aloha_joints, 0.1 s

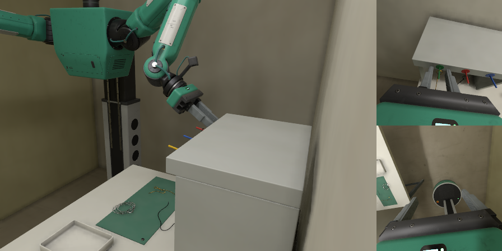R joints 98 8 -77 83 -84 105 -104, 575 56 416, 0 0 -100, 0 -100 0, 110. L joints -23 127 -26 114 53 -66 144, 390 733 252, 0 82 -57, 100 0 0, 30. Torso joints 764. Camera 1050 976 464, -86 -40 -31, -43 90 3
[-0.405, 2.208, -0.447, 1.985, 0.917, -1.153, 2.510, 0.27, 1.704, 0.146, -1.348, 1.446, -1.468, 1.825, -1.812, 1.00, 0.764]

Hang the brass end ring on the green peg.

[-0.400, 2.215, -0.438, 2.007, 0.924, -1.171, 2.517, 0.27, 1.704, 0.147, -1.348, 1.447, -1.468, 1.824, -1.812, 1.00, 0.764]
